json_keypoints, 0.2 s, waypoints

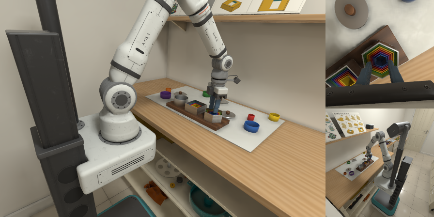R 502 -119 83, 0 -1 -100, -49 -87 1, 36. Base. Camera -187 -531 433, 59 68 -43, 77 -64 4
{"arm": {"points": [502.3, -118.4, 202.5, 515.7, -94.6, 82.4, 488.3, -143.7, 82.7]}, "base": [0.0, 0.0, 0.000]}

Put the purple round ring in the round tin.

{"arm": {"points": [508.7, -38.5, 214.7, 519.3, -12.9, 94.6, 496.5, -64.3, 94.8]}, "base": [0.1, 0.1, -0.001]}
